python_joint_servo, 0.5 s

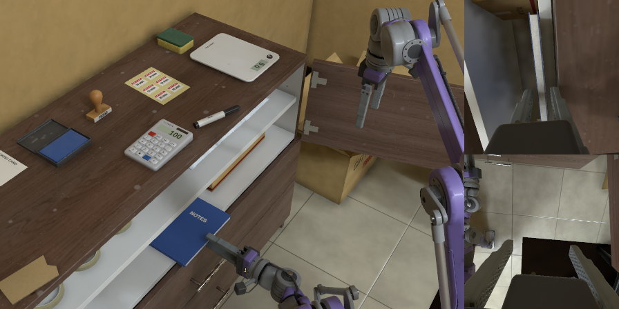R joints 49 20 59 11 81 -50, 370 -549 877, 0 0 -100, 0 -100 0, 80. L joints -42 69 137 -111 44 15, 616 -249 505, 100 0 0, 0 0 -100, 25. Torso joints 10. Camera 74 485 1681, 40 -61 -68, -82 -57 3
right.servo_j([0.864, 0.353, 1.031, 0.188, 1.413, -0.878])
right.gripper.move(0.080)
left.servo_j([-0.729, 1.200, 2.386, -1.937, 0.760, 0.269])
left.gripper.move(0.025)
torso.move(0.010)

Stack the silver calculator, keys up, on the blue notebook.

left.servo_j([-0.767, 0.978, 2.352, -1.787, 0.778, 0.149])
left.gripper.move(0.069)
